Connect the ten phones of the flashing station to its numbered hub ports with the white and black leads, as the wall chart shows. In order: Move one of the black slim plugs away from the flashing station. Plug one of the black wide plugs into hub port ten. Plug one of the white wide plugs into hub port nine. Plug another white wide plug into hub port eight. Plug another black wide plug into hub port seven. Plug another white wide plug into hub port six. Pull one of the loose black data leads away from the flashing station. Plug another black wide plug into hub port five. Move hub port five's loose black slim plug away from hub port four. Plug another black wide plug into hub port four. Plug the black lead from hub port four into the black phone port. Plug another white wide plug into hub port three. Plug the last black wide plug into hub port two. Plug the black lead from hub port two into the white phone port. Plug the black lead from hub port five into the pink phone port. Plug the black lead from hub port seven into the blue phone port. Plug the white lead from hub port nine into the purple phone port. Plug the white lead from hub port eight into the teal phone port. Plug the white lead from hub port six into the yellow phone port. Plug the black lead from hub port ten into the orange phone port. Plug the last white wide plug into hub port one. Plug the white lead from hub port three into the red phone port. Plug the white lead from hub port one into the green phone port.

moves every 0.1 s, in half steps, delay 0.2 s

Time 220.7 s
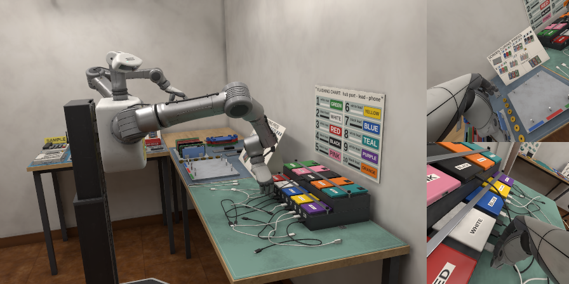C514 R554652611510596525518523404000t519544623i519558624m507549568r489547560e520541565 L448575747500600500403500475104t509510633i525388635m506387635r489387631e337523745

Rt498491500i498509500m500500503r500498507
Ri499504500m500500502r500498504
Rt500499500i500501500m500500502
Rm500500502
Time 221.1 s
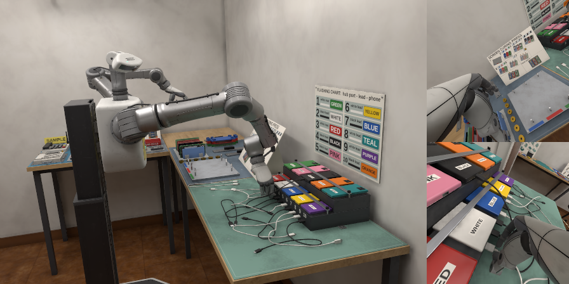C514 R554652611510596525518523404005t517536622i518566624m507548576r489544570e520541565 L448575747500600500403500475104t509510633i525388635m506387635r489387631e337523745

Rm500500502
Rm500500502
R495496497m500500502
R493488496
R490466494
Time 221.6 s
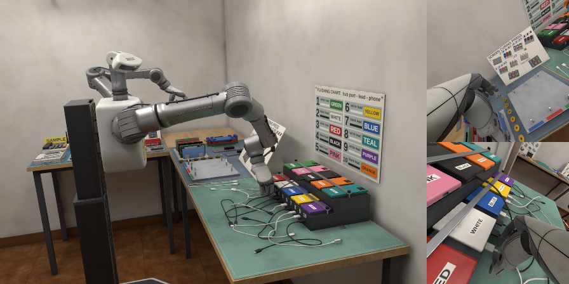C514 R554652611510596525518523404006t517535622i518567623m507547579r489543571e520540565 L448575747500600500403500475104t509510633i525388635m506387635r489387631e337523745

R488442495
R477424489498510500500
R464414478496524501500
R447434459494548501500
